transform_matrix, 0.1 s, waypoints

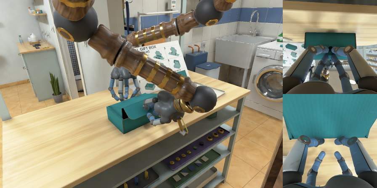R 713 -77 926, -15 13 -98, 67 74 0, 56, tips 0 -39 180, 34 1 179, 0 37 179, -37 0 179. L 476 -79 961, 85 4 -53, -41 69 -60, 22, tips 0 22 180, 21 2 179, 0 -20 179, -20 -1 179. Base. Camera -68 329 1377, 75 -49 -44, -57 -82 -4
right matrix: -0.727 0.670 -0.149 0.713 0.657 0.742 0.134 -0.077 0.201 0.000 -0.980 0.926; gripper: 0.056; thumb: 0.000 -0.039 0.180; index: 0.034 0.001 0.179; middle: 0.000 0.037 0.179; ring: -0.037 0.000 0.179
left matrix: -0.338 -0.409 0.848 0.476 -0.727 0.685 0.040 -0.079 -0.597 -0.603 -0.529 0.961; gripper: 0.022; thumb: 0.000 0.022 0.180; index: 0.021 0.002 0.179; middle: 0.000 -0.020 0.179; ring: -0.020 -0.001 0.179
base: 0.000 0.000 0.000

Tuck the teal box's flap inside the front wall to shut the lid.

right matrix: -0.719 0.680 -0.146 0.710 0.666 0.734 0.135 -0.076 0.199 0.000 -0.980 0.923; gripper: 0.061; thumb: 0.000 -0.043 0.181; index: 0.039 -0.004 0.181; ring: -0.038 0.000 0.179
left matrix: -0.310 -0.393 0.866 0.490 -0.729 0.683 0.049 -0.078 -0.611 -0.616 -0.498 0.974; gripper: 0.019; thumb: 0.000 0.017 0.178; index: 0.019 -0.003 0.178; middle: 0.000 -0.021 0.179; ring: -0.020 0.000 0.179
